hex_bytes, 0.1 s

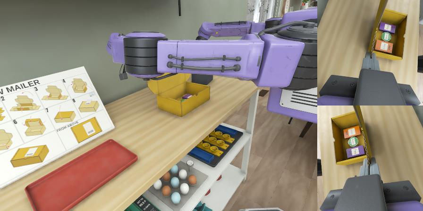R 163 252 1042, -49 77 -41, -65 0 76, 6. L -70 239 816, 42 77 48, 75 0 -67, 2. Base. Camera 423, -4 43 90, 100 10 0

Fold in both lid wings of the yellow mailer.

8007CD80075F7FC8B9FEC80083B80088680573FFFF800800800
